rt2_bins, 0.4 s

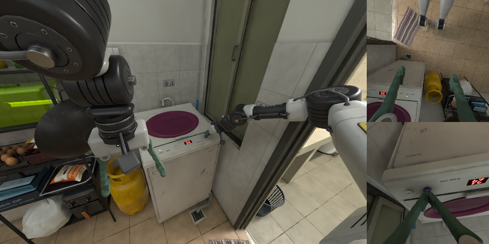R 791 -448 919, 66 4 -75, -6 100 0, 0. L 434 9 1152, 0 0 -100, 0 100 0, 124. Camera 208 -33 1447, 79 -32 -53, -37 -93 0

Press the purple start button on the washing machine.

0 131 128 115 128 128 128 255 128 128 128 128 128 128 0
